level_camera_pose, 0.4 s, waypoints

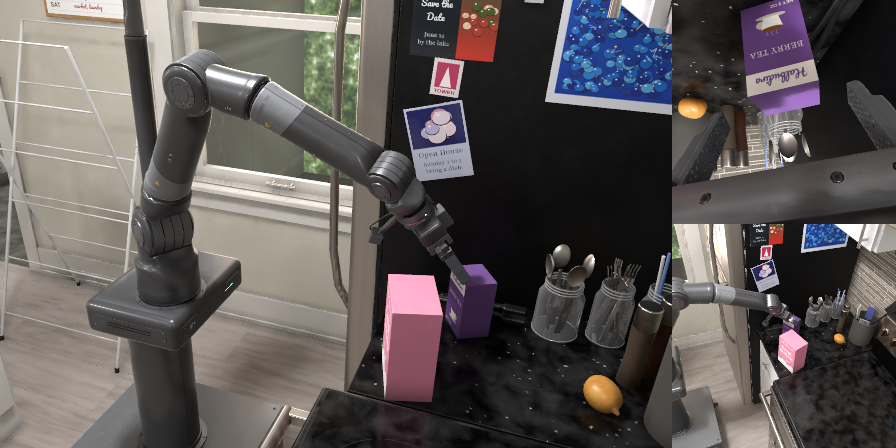R 238 545 964, 60 80 10, -18 1 98, 110. Camera 704, 1 44 90, 100 -3 0
R560636491560580510482501598110

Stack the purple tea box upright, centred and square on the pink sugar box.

R567645492
